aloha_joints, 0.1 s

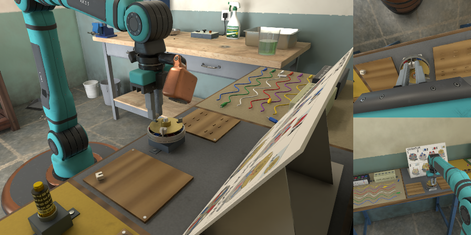R joints 8 -2 104 0 78 -2, 627 -82 82, -1 0 -100, 11 99 0, 15. Camera 1003 -559 371, -49 75 -45, 85 53 -3
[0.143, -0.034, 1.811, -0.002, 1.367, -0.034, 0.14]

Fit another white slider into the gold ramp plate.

[0.142, -0.034, 1.817, -0.002, 1.361, -0.033, 0.08]
